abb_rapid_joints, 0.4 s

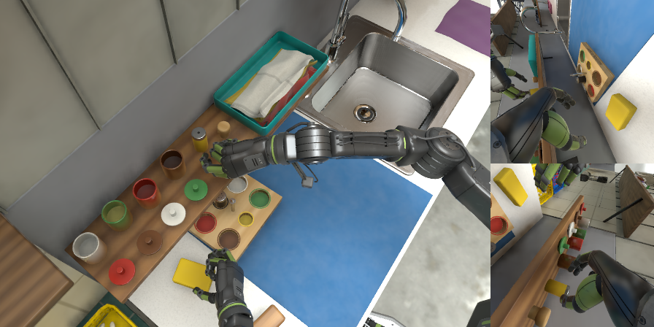R joints 92 17 -74 65 62 -42 -48, 735 -18 310, 87 -14 -47, 15 99 0, 47, tips 15 16 125, 24 77 125, 6 78 125, -10 40 66, -21 39 60. L joints 104 53 -113 105 51 -24 -14, 610 187 166, 77 18 -61, -22 97 0, 65, tips 15 -7 125, 24 -86 126, 7 -86 125, -10 -40 66, -21 -39 59. Torso joints 474. Base. Camera 427 283 1038, 29 -38 -88, -79 -61 0
T_ROB_R: MoveAbsJ [92.4,16.9,-73.7,65.4,61.6,-41.8,-48.2], vmax, fine, tool0;
T_ROB_R: g_MoveTo 46.9;
T_ROB_R: Set_thumb [15.3,15.6,124.7];
T_ROB_R: Set_index [23.9,77.4,125.3];
T_ROB_R: Set_middle [6.5,77.7,125.3];
T_ROB_R: Set_ring [-9.8,40.0,66.3];
T_ROB_R: Set_little [-21.1,39.5,59.7];
T_ROB_L: MoveAbsJ [104.4,52.8,-112.8,105.0,51.1,-24.2,-13.8], vmax, fine, tool0;
T_ROB_L: g_MoveTo 64.5;
T_ROB_L: Set_thumb [15.0,-6.9,124.8];
T_ROB_L: Set_index [23.6,-86.5,125.9];
T_ROB_L: Set_middle [6.6,-86.4,125.5];
T_ROB_L: Set_ring [-9.8,-40.2,65.9];
T_ROB_L: Set_little [-21.4,-39.1,59.5];
Set_torso [474.5];
Set_base [0.0,0.0,0.0];

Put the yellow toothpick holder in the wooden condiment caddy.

T_ROB_R: MoveAbsJ [92.3,13.5,-73.1,57.2,64.8,-39.2,-54.2], vmax, fine, tool0;
T_ROB_R: g_MoveTo 47.0;
T_ROB_R: Set_thumb [15.1,15.0,124.7];
T_ROB_R: Set_index [23.9,77.3,125.3];
T_ROB_R: Set_middle [6.5,77.7,125.2];
T_ROB_R: Set_ring [-9.8,40.6,65.6];
T_ROB_R: Set_little [-20.8,39.5,59.8];
T_ROB_L: MoveAbsJ [104.4,52.9,-112.7,105.1,51.1,-24.2,-13.7], vmax, fine, tool0;
T_ROB_L: g_MoveTo 64.6;
T_ROB_L: Set_thumb [15.2,-6.9,124.9];
T_ROB_L: Set_index [23.7,-86.4,125.9];
T_ROB_L: Set_middle [6.6,-86.9,125.5];
T_ROB_L: Set_ring [-9.8,-40.0,65.8];
T_ROB_L: Set_little [-21.2,-39.1,59.5];
Set_base [0.1,-0.2,0.0];
